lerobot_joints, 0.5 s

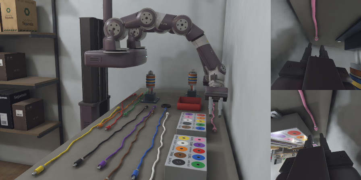R joints -8 72 16 59 -52 54 -42, 541 -265 949, -2 -65 -76, 100 -1 -1, 27. L joints -2 76 9 72 -75 50 -31, 542 339 943, 11 73 -67, -99 14 0, 30. Torso joints 887. Base. Camera 485 -1331 1257, -27 94 -20, 96 27 0
{"right_j1.pos": -8.0, "right_j2.pos": 72.2, "right_j3.pos": 15.9, "right_j4.pos": 59.2, "right_j5.pos": -51.9, "right_j6.pos": 54.3, "right_j7.pos": -41.7, "right_grip.pos": 29, "left_j1.pos": -1.7, "left_j2.pos": 76.2, "left_j3.pos": 8.5, "left_j4.pos": 71.6, "left_j5.pos": -75.5, "left_j6.pos": 49.5, "left_j7.pos": -31.4, "left_grip.pos": 32, "t1.pos": 887.2, "forward.pos": 0.0, "left.pos": 0.0, "turn_left.pos": 0.0}

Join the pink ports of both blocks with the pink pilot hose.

{"right_j1.pos": -7.5, "right_j2.pos": 74.4, "right_j3.pos": 15.5, "right_j4.pos": 57.3, "right_j5.pos": -52.3, "right_j6.pos": 54.0, "right_j7.pos": -41.9, "right_grip.pos": 29, "left_j1.pos": -0.8, "left_j2.pos": 78.1, "left_j3.pos": 8.5, "left_j4.pos": 69.8, "left_j5.pos": -76.6, "left_j6.pos": 48.9, "left_j7.pos": -31.2, "left_grip.pos": 32, "t1.pos": 887.1, "forward.pos": -0.2, "left.pos": 0.0, "turn_left.pos": 0.0}
